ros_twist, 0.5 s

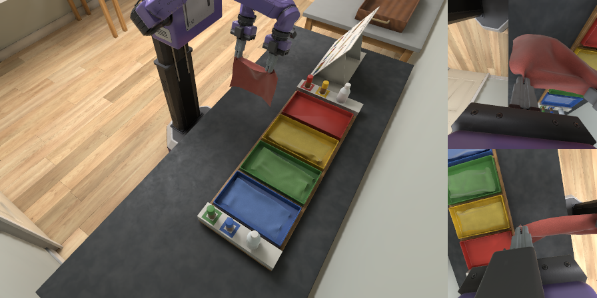R 537 -55 1078, -1 -34 -94, -100 0 1, 2. L 382 -54 1082, 0 -34 -94, 100 0 0, 2. Base. Camera 935 -860 1800, -35 43 -83, 80 60 -3

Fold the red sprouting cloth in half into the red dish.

right_twist: {linear: {x: 0.000, y: 0.000, z: 0.000}, angular: {x: 0.00, y: 0.00, z: 0.00}}
right_gripper: {position: 0.000}
left_twist: {linear: {x: 0.000, y: 0.000, z: 0.000}, angular: {x: 0.00, y: 0.00, z: 0.00}}
left_gripper: {position: 0.000}
cmd_vel: {linear: {x: 0.000, y: 0.000}, angular: {z: 0.000}}
